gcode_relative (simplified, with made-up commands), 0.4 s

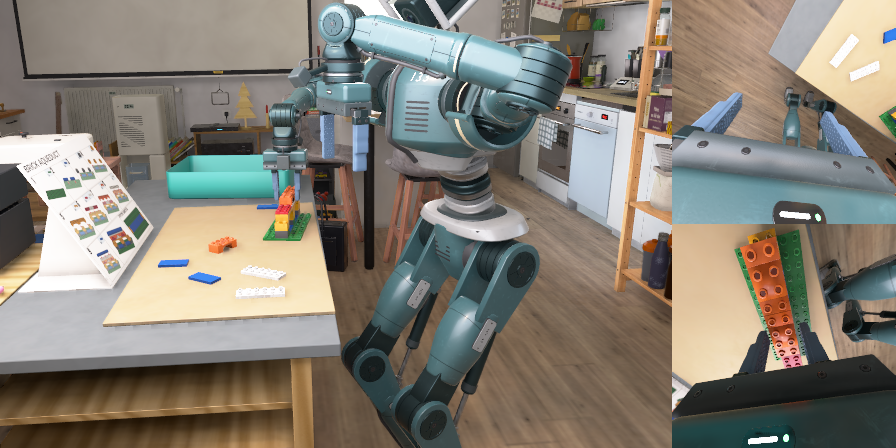R 295 -304 97, 0 0 -100, -87 49 0, 43. L 402 273 302, 1 -1 -100, 0 -100 1, 110. Base. Camera 826 1175 487, -40 -87 -29, -91 42 -2

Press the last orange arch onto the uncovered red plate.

T1 G91 G1 X30.4 Y13.0 Z29.9 A0.0 B0.0 C-4.0 S43.7
